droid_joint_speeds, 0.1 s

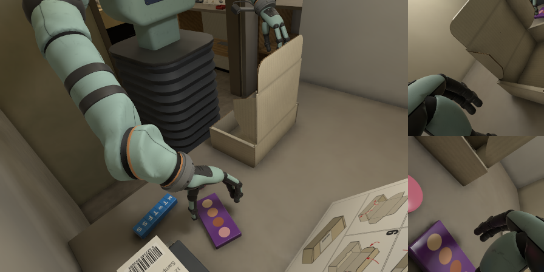R joints 75 55 -120 46 -9 52 50, 575 -390 889, 18 -8 -98, 37 93 0, 74, tips 13 -4 104, 18 83 105, 4 83 105. L joints 58 54 -68 129 50 -81 93, 429 81 1008, 16 -7 -99, -90 40 -17, 40, tips 13 -13 105, 18 -66 105, 3 -65 105. Torso joints 334. Base. Camera 775 -571 1286, -57 52 -63, 74 66 -12

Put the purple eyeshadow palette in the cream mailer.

[-0.01, -0.01, 0.01, -0.01, 0.00, 0.00, -0.01, 0.08, 0.000, 0.000, 0.000, 0.000, 0.000, 0.000, 0.000, 0.000, 0.000, 0.00, -0.01, 0.00, 0.00, 0.00, 0.00, 0.00, 0.51, 0.000, 0.000, 0.000, 0.000, 0.000, 0.000, 0.000, 0.000, 0.000, 0.000, 0.000, 0.000, 0.00]
